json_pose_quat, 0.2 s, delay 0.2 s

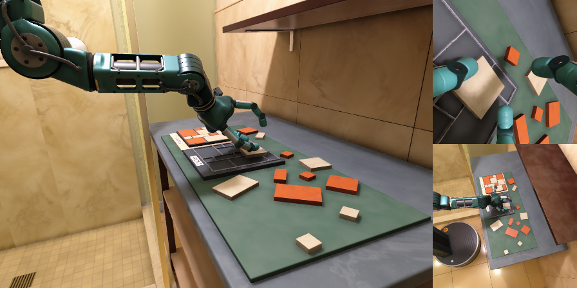R 591 -57 74, 78 -19 -59, 9 -91 40, 61, tips 0 -39 153, 33 19 152, -34 20 152. Base. Camera 212 -599 271, 43 85 -31, 89 -46 -5
{"arm": {"position": [0.591, -0.057, 0.074], "rotation": [0.167, 0.883, 0.131, 0.419], "gripper": 0.061, "thumb": [0.000, -0.039, 0.153], "index": [0.033, 0.019, 0.152], "middle": [-0.034, 0.020, 0.152]}, "base": [0.000, 0.000, 0.000]}

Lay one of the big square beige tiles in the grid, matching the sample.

{"arm": {"position": [0.591, -0.057, 0.069], "rotation": [0.168, 0.883, 0.130, 0.419], "gripper": 0.062, "index": [0.033, 0.019, 0.153], "middle": [-0.034, 0.020, 0.153]}}
